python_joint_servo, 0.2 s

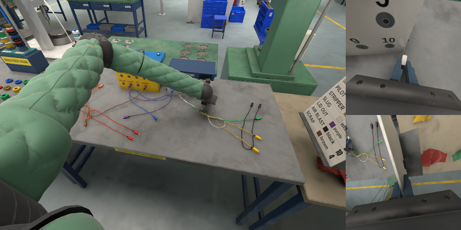R joints 106 66 -97 95 -72 92 22, 775 -478 380, -3 20 -98, 13 -97 -20, 4. L joints 89 28 -119 90 41 -44 84, 943 74 18, 64 -11 -76, -17 -99 0, 12. Torso joints 770. Base. Head 19 45. Camera 144 22 671, 66 24 -71, 33 -94 -1
right.servo_j([1.854, 1.154, -1.692, 1.658, -1.262, 1.614, 0.387])
right.gripper.move(0.004)
left.servo_j([1.558, 0.484, -2.085, 1.563, 0.714, -0.762, 1.468])
left.gripper.move(0.012)
torso.move(0.770)
base.move(0.000, 0.000, 0.000)
head.move(0.340, 0.777)

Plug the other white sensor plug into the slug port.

right.servo_j([1.853, 1.156, -1.691, 1.655, -1.256, 1.613, 0.384])
right.gripper.move(0.000)
left.servo_j([1.589, 0.507, -2.086, 1.596, 0.736, -0.776, 1.456])
left.gripper.move(0.006)
torso.move(0.772)
